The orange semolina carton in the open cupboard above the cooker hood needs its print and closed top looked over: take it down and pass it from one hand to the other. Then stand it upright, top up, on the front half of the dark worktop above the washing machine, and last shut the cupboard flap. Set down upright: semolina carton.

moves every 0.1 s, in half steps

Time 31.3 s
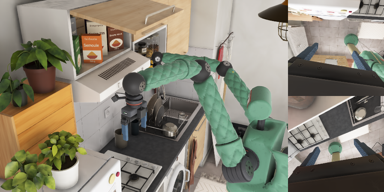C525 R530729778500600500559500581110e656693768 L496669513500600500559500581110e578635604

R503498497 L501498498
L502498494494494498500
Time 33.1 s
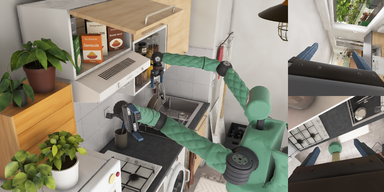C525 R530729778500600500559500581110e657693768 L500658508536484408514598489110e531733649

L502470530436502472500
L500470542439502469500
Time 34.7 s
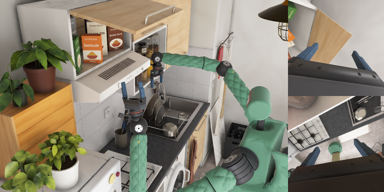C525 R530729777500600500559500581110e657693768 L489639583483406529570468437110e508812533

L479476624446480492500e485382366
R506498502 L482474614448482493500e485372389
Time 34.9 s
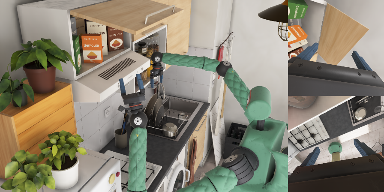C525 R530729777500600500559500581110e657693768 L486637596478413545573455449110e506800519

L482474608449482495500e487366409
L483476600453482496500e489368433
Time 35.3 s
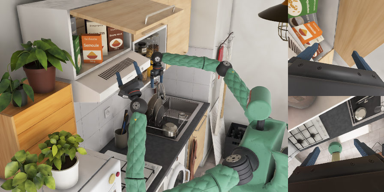C525 R530729777500600500559500581110e657693768 L481633616469432566577441475110e503774506

L482474583456482498500e482396515
L482474585454480497500e474412546
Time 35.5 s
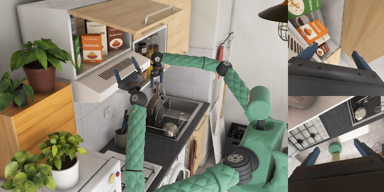C525 R530729777500600500559500581110e657692768 L479631625463443574577437490110e502763506

Re477512494 L481472587453480496460e466422579
Re475512493 L478474590451478496460e468420595
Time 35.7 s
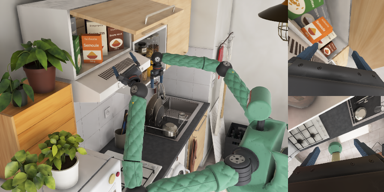C525 R530729777500600500559500581110e657693768 L475629634457457579576436506108e499755513

L478470590449476495460
L477474587447472495467
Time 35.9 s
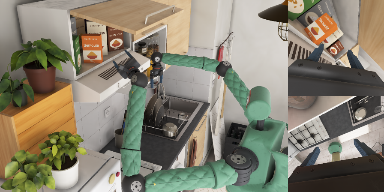C525 R529729778500600500559500581110e657693768 L472628644449472581574437524070e496745522

L475474585443466493500
R505494498 L475478585439460492500
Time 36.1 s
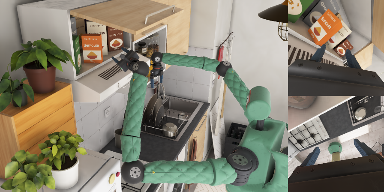C525 R530729777500600500559500581110e657693768 L468626653438490578568443546064e495733531

L477484579437452491500
R504498499 L478490571435446493500e524362616
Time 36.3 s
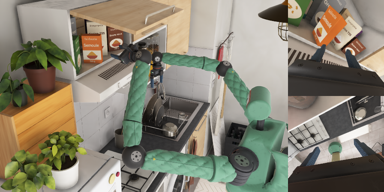C525 R530729777500600500559500581110e657693768 L465626659429505570559451564064e496719542

L485494556436442495500e534370611
L491494537441438499500e540384607
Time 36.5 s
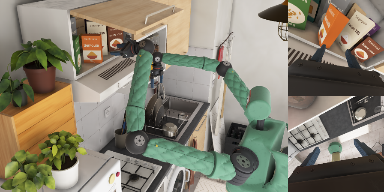C525 R530729777500600500559500581110e657693768 L462626667414523546539471587064e500706551

L499492523448436503500e542400599
L502488507458444507500
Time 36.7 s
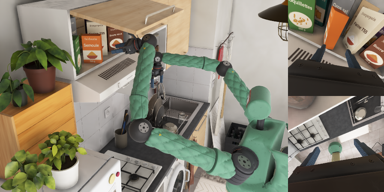C525 R530729778500600500559500581110e657692768 L462626670406527521518488598064e504695560

L506486496468456506500
L506488489482472504500
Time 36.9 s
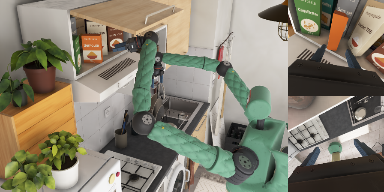C525 R530729778500600500559500581110e657692768 L462625670404527505505498600064e508688566

hold
R498496493 L501494490
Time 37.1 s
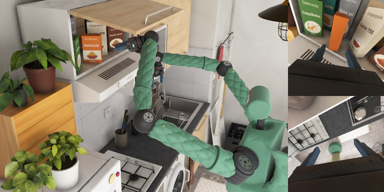C525 R530729778500600500559500581110e657692768 L463625669403526502502500600064e509686567

hold
hold
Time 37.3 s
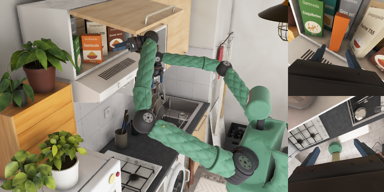C525 R530729777500600500559500581110e657692768 L462625669403526502502500600064e509686567

hold
L504496499
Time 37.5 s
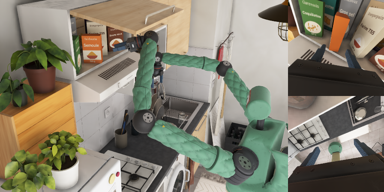C525 R530729778500600500559500581110e657692768 L462625669403526502502500600064e509686567

R504496499 L507496498
hold
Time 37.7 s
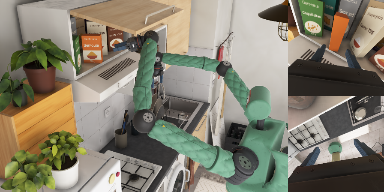C525 R530729778500600500559500581110e657692768 L463625669403526502502500600064e509686567

R503496497 L504496495
hold
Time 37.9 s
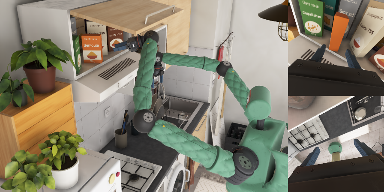C525 R530729778500600500559500581110e657692768 L463624669403526502502500600064e509686567

hold
L480502495
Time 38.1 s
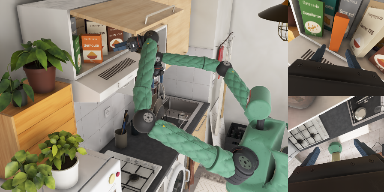C525 R530729778500600500559500581110e657692768 L462624669403526502502500600064e509686567

L459508497
L434514496
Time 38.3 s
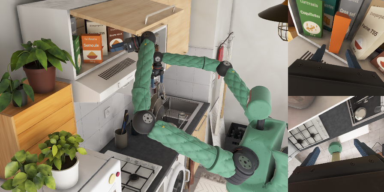C525 R530729778500600500559500581110e657692768 L457626669404526502502500600064e508688567

L423512497499502502500e491522514
L423510497e493518514
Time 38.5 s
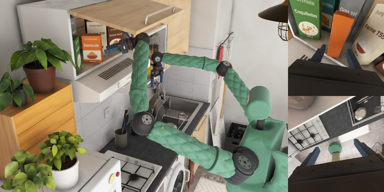C525 R530729778500600500559500581110e657693768 L448628669403526503503500600064e508689567

L432504496
R504494495 L440500496
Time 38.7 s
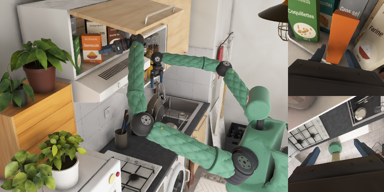C525 R530729778500600500559500581110e657693768 L440628669403526503503500600064e507690567

L442500497500500500500
L448502499
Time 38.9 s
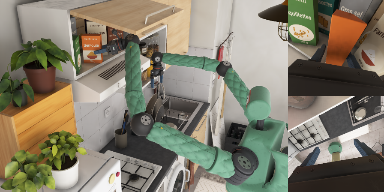C525 R530729777500600500559500581110e657693768 L434629669403526503503500600064e507691568

L456500500
L475498498
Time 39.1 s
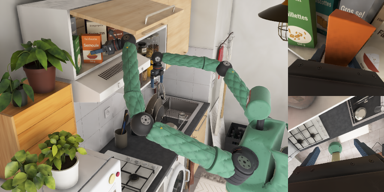C525 R530729778500600500559500581110e657693768 L429629669403526503503500600064e507692570

hold
hold
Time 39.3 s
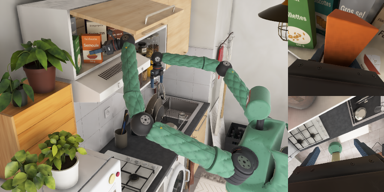C525 R530729778500600500559500581110e657693768 L429629670403526503503500600064e507692570

L506496496500500500484
hold
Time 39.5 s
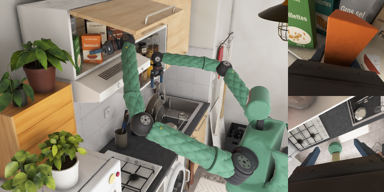C525 R530729778500600500559500581110e657693768 L429629669403526503503500600064e507692570

hold
hold
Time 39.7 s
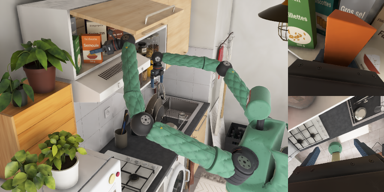C525 R530729778500600500559500581110e657693768 L429629669403526503503500600050e507692570

hold
hold
L513484498500500500497
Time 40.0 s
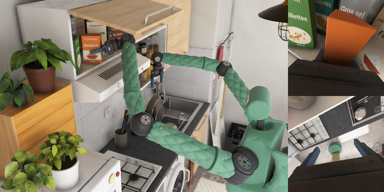C525 R530729778500600500559500581110e657693768 L429629669403526503503500600050e507692570

L533470496e510486520
L567470495e509484510
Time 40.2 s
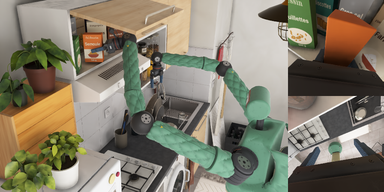C525 R529729778500600500559500581110e657693768 L433626669404526503503501600050e508690570

L599478494e506490502
L614486495e502498505
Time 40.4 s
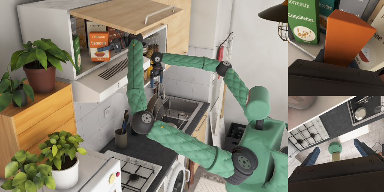C525 R530729778500600500559500581110e657692768 L440626669404526503503501600050e508688568

L620486495e502498507
L616492493e504494508
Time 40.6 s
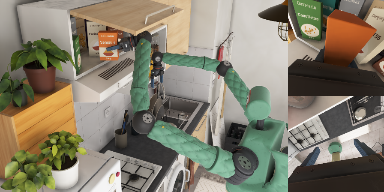C525 R530729777500600500559500581110e657692768 L453624668403526503503500600050e509687567

L613494492e504494508
L612496488500500500500e504496508
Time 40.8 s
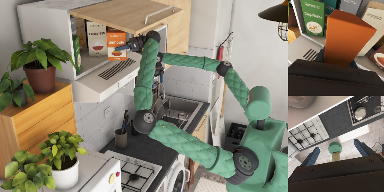C525 R530729778500600500559500581110e657693768 L468624667403526503503500600050e509686566

L611496485e504494508
L615496480e508488503
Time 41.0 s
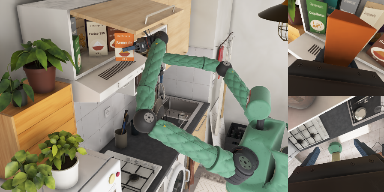C525 R530729778500600500559500581110e657693768 L479624666403526503503500600050e510685565

L618494477e518470491
L616500476e535444465
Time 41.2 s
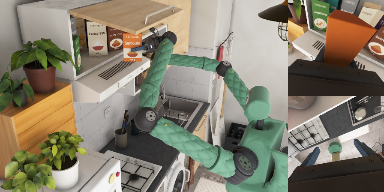C525 R530729778500600500559500581110e657693768 L490624664403526503503500600050e512681563

L617508479500502500500e550424447
L610528487500504500500e548432451
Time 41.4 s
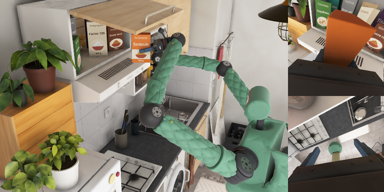C525 R530729778500600500559500581110e657693768 L502626662403525504504501600050e518672556

L600546498500506500500e538450469
L580568515501506498500e532462481
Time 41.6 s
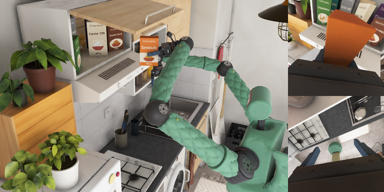C525 R531729777500600500559500581110e657693768 L510630662403525505506501600050e522666551

L566582525501508498500e536462483
L550592532500508500500e537462485
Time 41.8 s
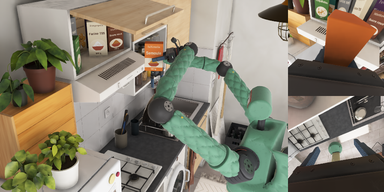C525 R530729778500600500559500581110e656693768 L519642665404525508509500600050e527662548

L545596535500510500500e539458490
L539594534500510500500e540458499
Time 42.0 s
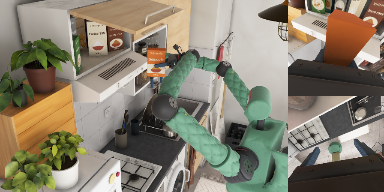C525 R530729778500600500559500581110e656693768 L522653670404525512512500599050e531657546

L535596533501510498500e528472512
L533596534501510498500e500498532
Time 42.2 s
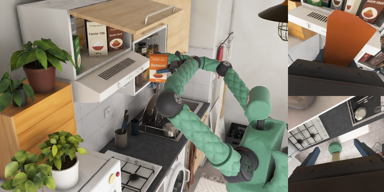C525 R530729778500600500559500581110e657693768 L526663673404526515515500599050e536652545

L529600538500510500500e477518549
L524602540500510500500e468526557
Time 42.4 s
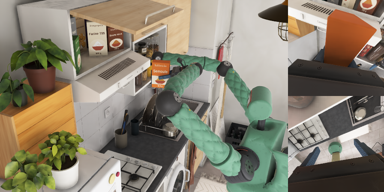C525 R531729778500600500559500581110e657693768 L529671677405525518518500598050e535653549

R496500499500500500482 L521598539500510500500e468528557
L525600538500510500500e469528561
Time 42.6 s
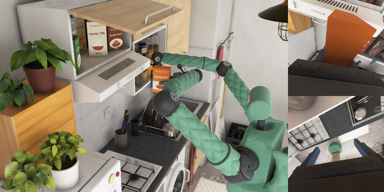C525 R530729778500600500559500581109e656693768 L531685682406525522523500597050e532655554

R505496491 L530598536500512500500e472530564
R517490476500498500500 L533598534500510500500e473532567
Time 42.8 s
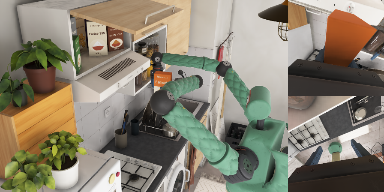C525 R530730777500600500559500581092e657693768 L534696687407526526527500596050e530657560

R531484460500496500500 L533598534500510500500e474536571
R547480438502494501500 L530596536500510500500e475538574
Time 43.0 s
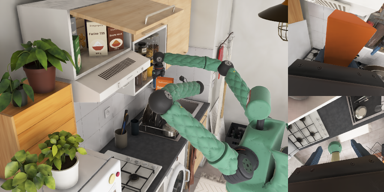C525 R534728773500600500558500582092e660692768 L537706691408526529530501595050e529660567

R557476420500492500500 L528596537500510500500e476540576
R563474408500490500500 L528600537500510500500e477544581
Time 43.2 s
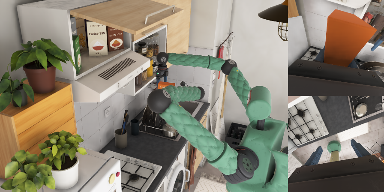C525 R540726765500600500555500583092e665690769 L540717695409525532533501594050e527663574

R563474408500490500500 L526598536500510500500e479546580
R564476406500490500500 L526600536500510500500e481548580
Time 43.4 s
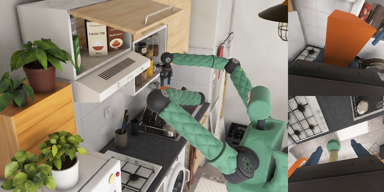C525 R545724758499600501553500585092e671688770 L542725699410526534536501593050e525666582

R565476404498488499500 L526600536500510500500e483552581
R563476409498490499500 L526592534500510500500e486552578
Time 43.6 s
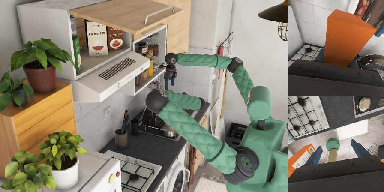C525 R552722748499600501549500587092e676687770 L544736703411526537539501592050e524671590

R559474413499490497500 L525588532500510500500e487552574
R549480430499492497500 L521568524e490544560
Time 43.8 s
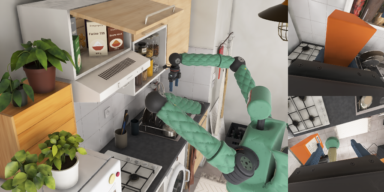C525 R559719738500600501545500589092e680685770 L548748708413526541543501590050e523675597

R532486450 L514544513502504501500e494534542
R517490470498498499500 L507522504e494522523
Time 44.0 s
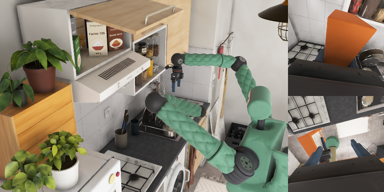C525 R562718734500600500545500590092e682684770 L549752709413525542544501590050e523678602

L503502499
hold
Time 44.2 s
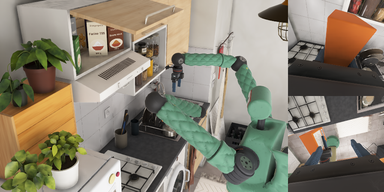C525 R562718733500600500544500590092e682684770 L549752709413525542544501590050e523679603

R501498496
hold
